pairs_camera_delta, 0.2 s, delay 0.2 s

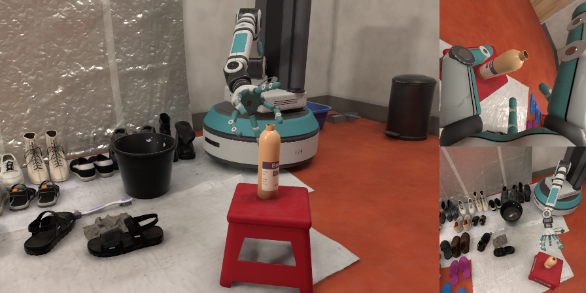R 112 -74 1104, 24 67 -70, -96 7 -26, 114, tips 0 -65 147, 113 -36 129, 38 52 147, -38 52 147, -112 -36 130. Camera 694, 0 -95 -31

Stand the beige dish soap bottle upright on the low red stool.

done
